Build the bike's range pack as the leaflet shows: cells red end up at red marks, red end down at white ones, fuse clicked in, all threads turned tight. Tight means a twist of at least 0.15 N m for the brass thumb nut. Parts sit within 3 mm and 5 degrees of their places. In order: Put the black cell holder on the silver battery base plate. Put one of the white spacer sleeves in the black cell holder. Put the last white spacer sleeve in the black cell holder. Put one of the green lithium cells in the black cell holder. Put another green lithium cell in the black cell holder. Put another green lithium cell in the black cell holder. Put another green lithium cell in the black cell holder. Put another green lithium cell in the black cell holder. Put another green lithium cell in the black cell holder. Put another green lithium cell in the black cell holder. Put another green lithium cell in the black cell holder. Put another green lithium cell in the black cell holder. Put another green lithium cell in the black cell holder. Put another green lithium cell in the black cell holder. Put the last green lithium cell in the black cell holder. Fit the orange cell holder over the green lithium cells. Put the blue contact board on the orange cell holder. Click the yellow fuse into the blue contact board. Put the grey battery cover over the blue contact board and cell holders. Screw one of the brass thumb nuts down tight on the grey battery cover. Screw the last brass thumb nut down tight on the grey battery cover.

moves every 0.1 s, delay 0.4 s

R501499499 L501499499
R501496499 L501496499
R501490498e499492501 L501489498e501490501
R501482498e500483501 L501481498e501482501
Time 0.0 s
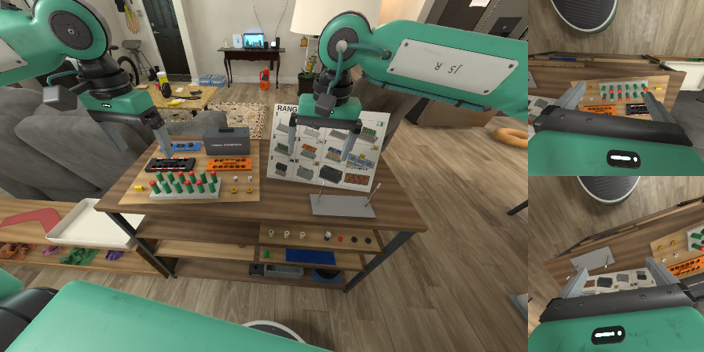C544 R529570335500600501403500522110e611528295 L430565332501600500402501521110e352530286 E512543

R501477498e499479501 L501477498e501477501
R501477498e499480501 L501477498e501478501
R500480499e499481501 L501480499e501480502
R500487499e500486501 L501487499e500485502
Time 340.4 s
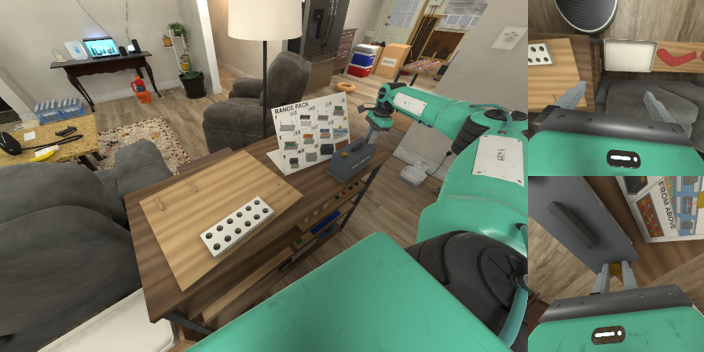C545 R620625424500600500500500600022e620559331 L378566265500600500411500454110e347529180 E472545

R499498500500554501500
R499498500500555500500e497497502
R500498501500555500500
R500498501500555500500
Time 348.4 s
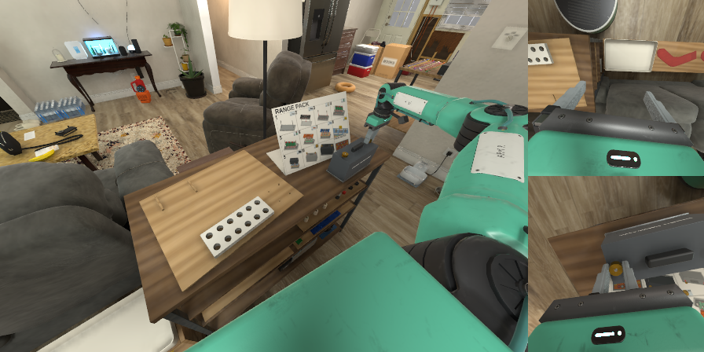C545 R619625423500600500413500451024e620556331 L378565265500600500411500454110e347529180 E472545

R500498499500494500508
R500498499500475500500
R500499498500456500500
R500499498500447500500
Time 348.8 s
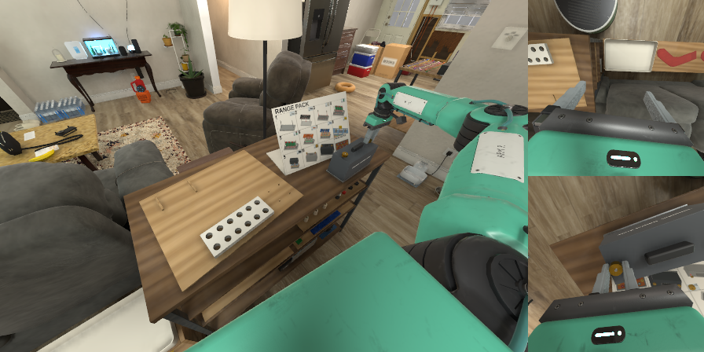C545 R619625424500600500411500455024e620556331 L378565265500600500411500454110e347529180 E472545

R500499499500445500500
R500499499500445500500e497498501
R499498499501445500500
R499498499501446500500
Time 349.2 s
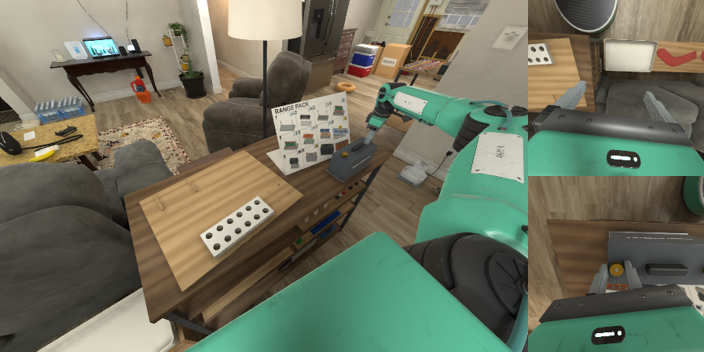C545 R619625423500600500440500420032e620557331 L378565265500600500411500454110e347529179 E472545

R500499498501446500500
R500498498501445500500
R500498499500445500500
R500498499500445500500
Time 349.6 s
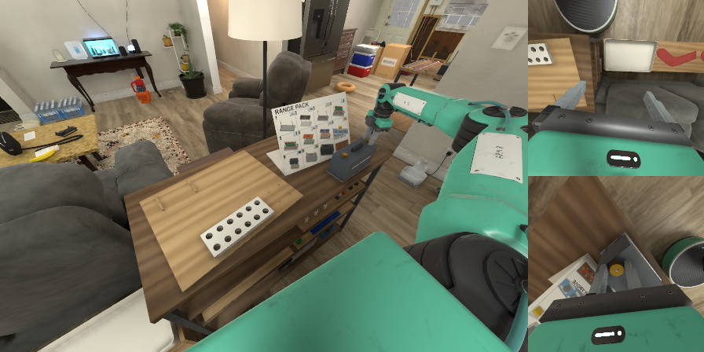C545 R619625424500600500519500402032e620557331 L378566265500600500411500454110e347529179 E472545

R499499499501445500500e498499502
R500499498501446500500
R500498498501446500500
R500499498500445500500
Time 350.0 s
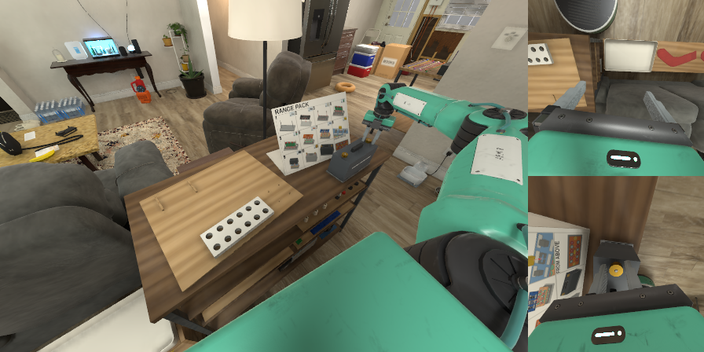C545 R619625424500600500585500448032e620558331 L378566265500600500411500454110e347529180 E472545

R499499499500445500500
R499498499501446500500e498498503
R500498499501446500500
R500498499500445500500
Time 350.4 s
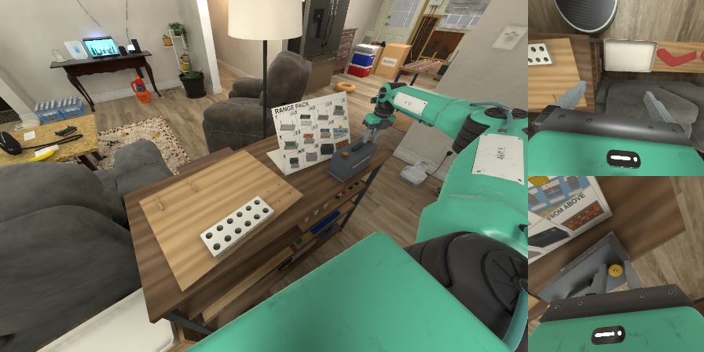C545 R620625423500600500596500528032e620558331 L378565265500600500411500454110e347529180 E472545

R500499498500445500500
R499498498501446500500
R500498498501446500500
R500499499500445500500e496497503
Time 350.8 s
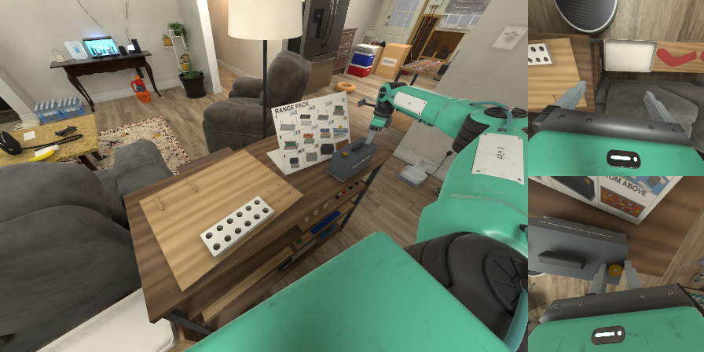C545 R619625424500600500553500585032e620558331 L378565265500600500411500454110e347529179 E472545

R500499499500445500500
R499498499500445500500
R500499498500449499500
R500498499501468500500
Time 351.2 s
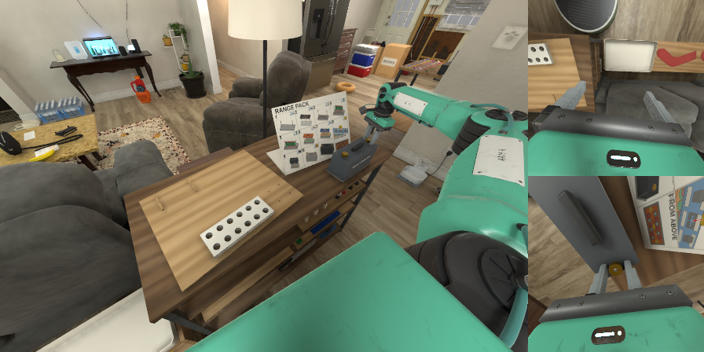C545 R620625423500600500463500593032e620559331 L378565265500600500411500454110e347529180 E472545

hold
R500498498500499500500
hold
R499499499500500500482
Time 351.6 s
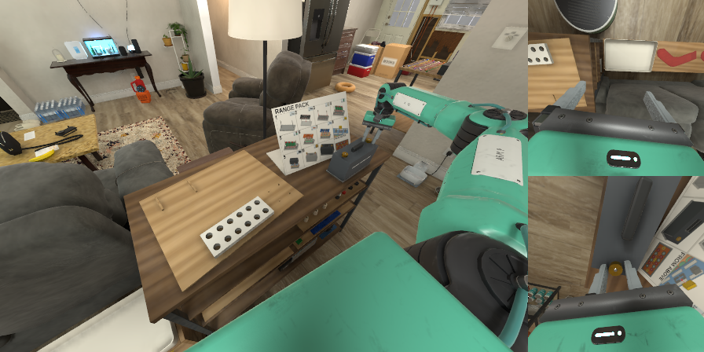C545 R619625424500600500409500541032e620559331 L378566265500600500411500454110e347529179 E472545

R499499499500501500500
R500498499500506500500
R500498499500523500500
R500498499500541500500
R500498499500549500500
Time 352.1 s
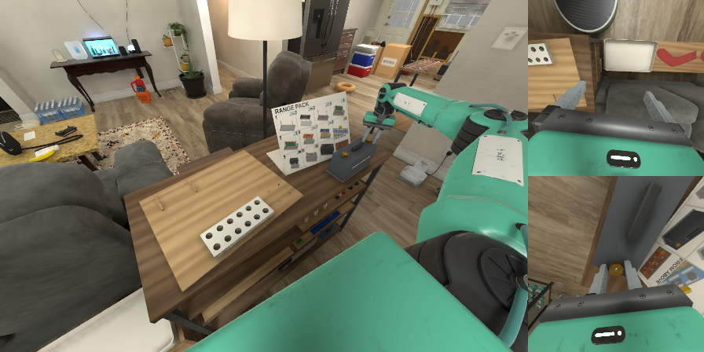C545 R619625424500600500407500538026e620559331 L378565265500600500411500454110e347529179 E472545

R500498499500551500500
R500498499500551500500e497495503
R499498499500550500500
R499498499500551500500
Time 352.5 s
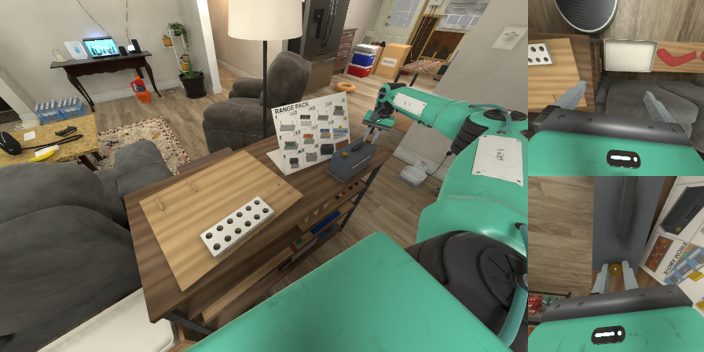C545 R620625424500600500425500566024e620559331 L378565265500600500411500454110e347529180 E472545

R499498499499551500500
R499498499499550500500
R499498500500551500500
R500498500500551500500
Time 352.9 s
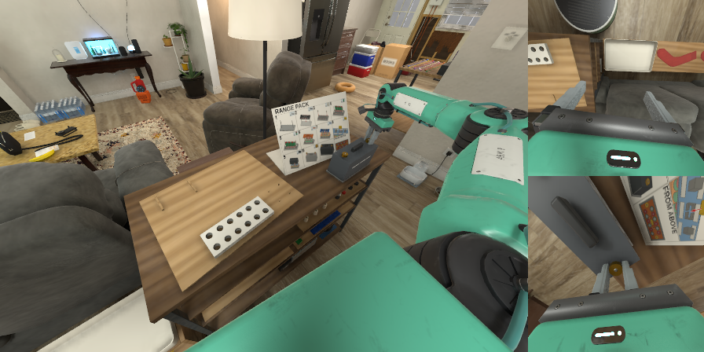C545 R620625424500600500493500600024e620558331 L378566265500600500411500454110e347529180 E472545

R500498500500551500500
R500498500500550500500
R500498500500551500500e497497502
R500498500500551500500
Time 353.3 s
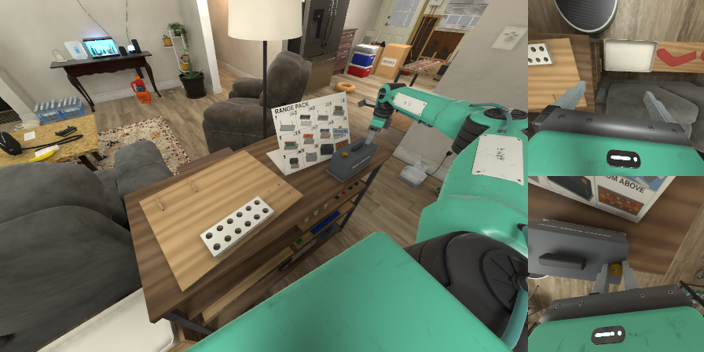C545 R619625423500600500557500582024e620558331 L378566265500600500411500454110e347529180 E472545

R500498500500551500500
R500498500500550500500
R500498500500549500500
R500498500500538500500
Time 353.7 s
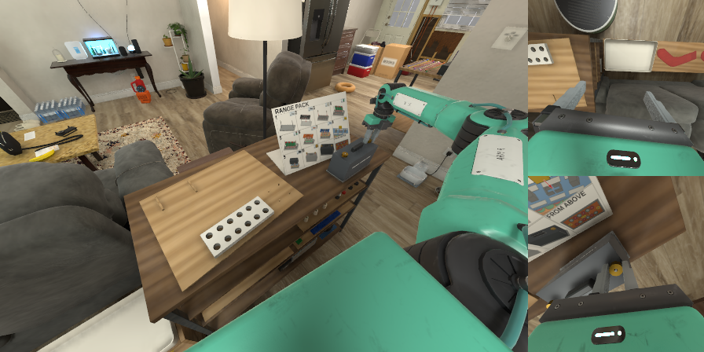C545 R619625423500600500600500510024e620558331 L378565265500600500411500454110e347529180 E472545

R501498500500525500500e497497502
R501498500500520500500
R501498500500520499500
R501498500500520499500
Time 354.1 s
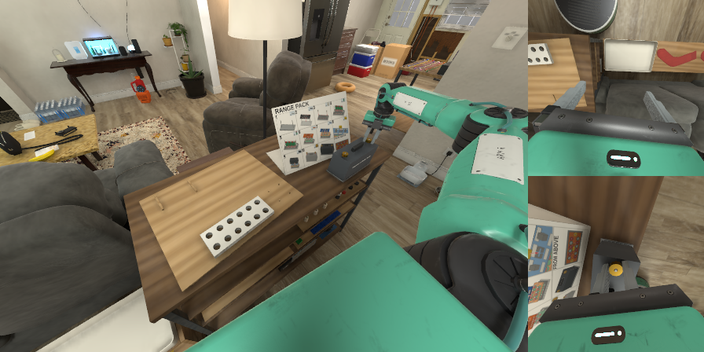C545 R619625423500600500579500438024e620558331 L378565265500600500411500454110e347529180 E472545

R501498500501519499500
R501498500501519499500
R501498500500519500500
R500498500500519500500
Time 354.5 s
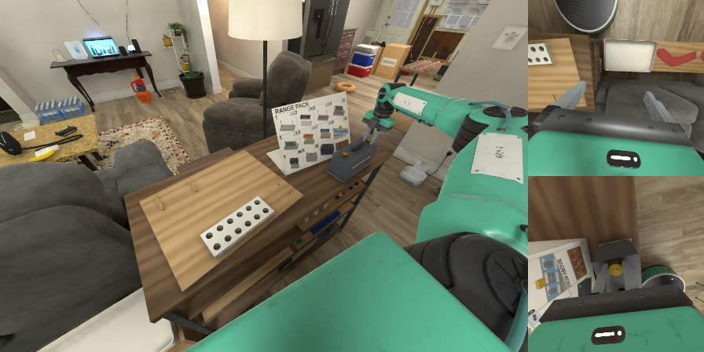C545 R619625423500600500552500415024e620557331 L378565265500600500411500454110e347529180 E472545

R500498499500519500500
R499498499500514500500
R499498499500509500500
R499498499500507500500
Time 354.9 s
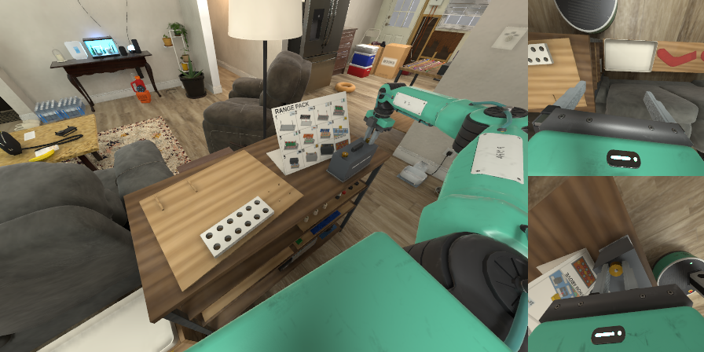C545 R620625423500600500525500403024e620557331 L378565265500600500411500454110e347529180 E472545

R499498499500506500500
R499498499501506500500
R499498499501507500500
R499498499500507500500
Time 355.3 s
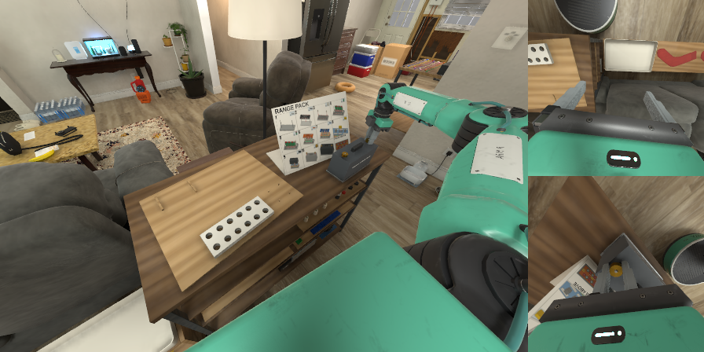C545 R620625423500600500504500400022e620557331 L378565265500600500411500454110e347529180 E472545

R499498499500507500500
R499498500500507500500
R499498499500498500500
hold
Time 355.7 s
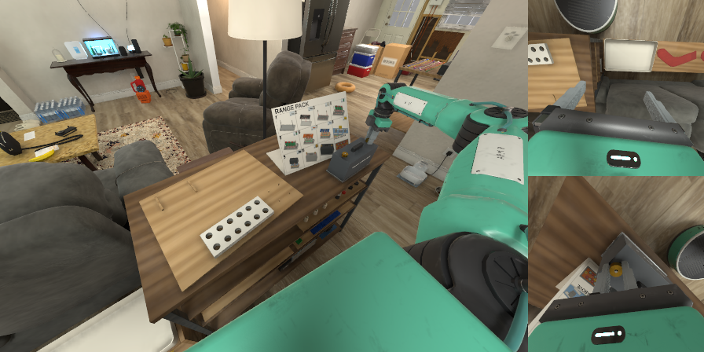C545 R620625423500600500494500400022e620558331 L378565265500600500411500454110e347529180 E472545

hold
hold
hold
R499498499500505500500
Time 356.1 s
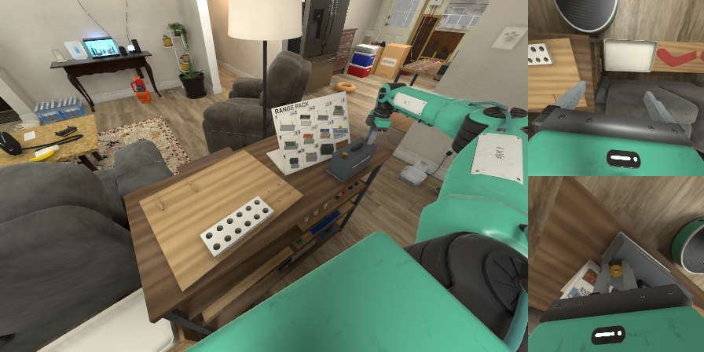C545 R620625423500600500489500401022e620558331 L378565265500600500411500454110e347529180 E472545

R499498499500511500500
R499498499500514500500
R499498499500513500500
R500498499500509500500
hold
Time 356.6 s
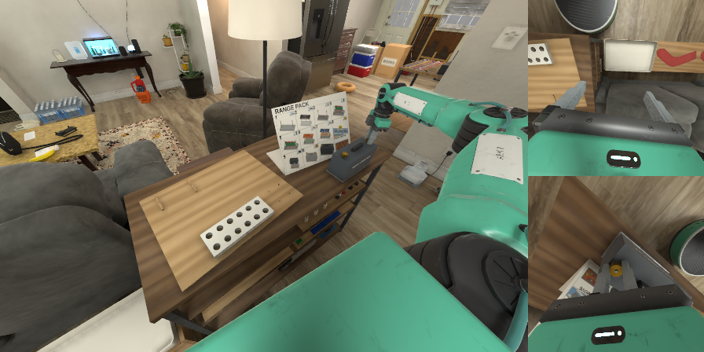C545 R620625423500600500488500401022e620558331 L378565265500600500411500454110e347529180 E472545

hold
R499498499501501500514
hold
R500499499500501500500
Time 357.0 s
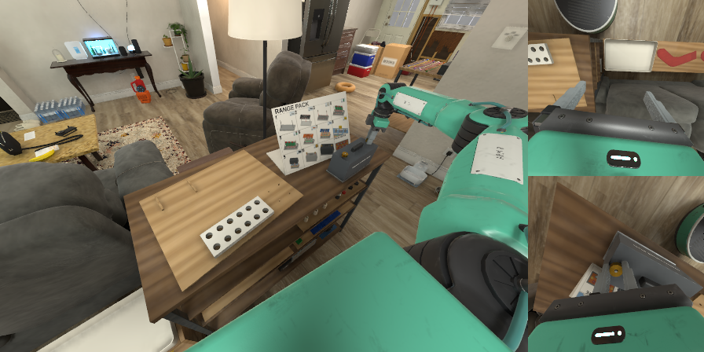C545 R620625423500600500472500404022e620558331 L378565265500600500411500454110e347529180 E472545

hold
R500497498500500500506
R500488498
R500479498500500500510
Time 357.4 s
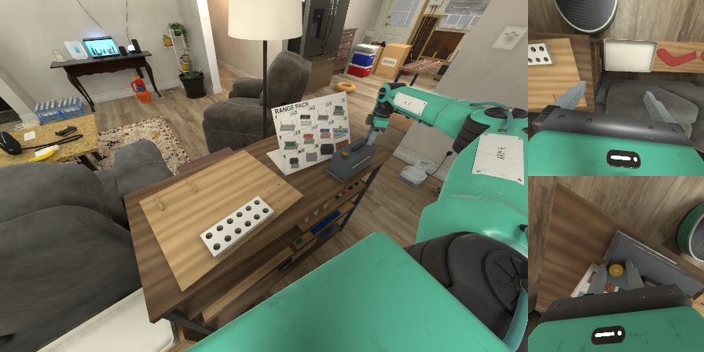C545 R619625423500600500471500404036e620558331 L378565265500600500411500454110e347529180 E472545

R498470495
R496464491500500500513
R493465481
R489469472500500500510
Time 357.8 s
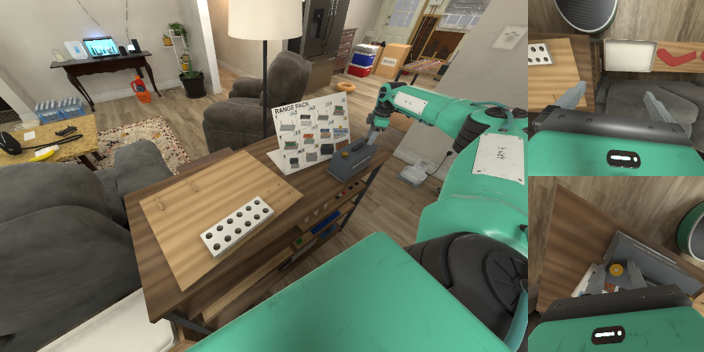C545 R620623423500600500471500404042e620557331 L378565265500600500411500454110e347529179 E472545

R488475467
R488480468500500500505
R490486475
R493490482
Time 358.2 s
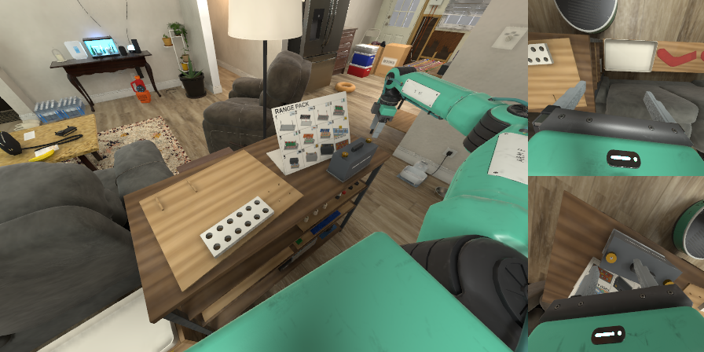C545 R618610419500600500471500404065e624555326 L378565265500600500411500454110e347529179 E472545

R495494490
R498498496
hold
hold
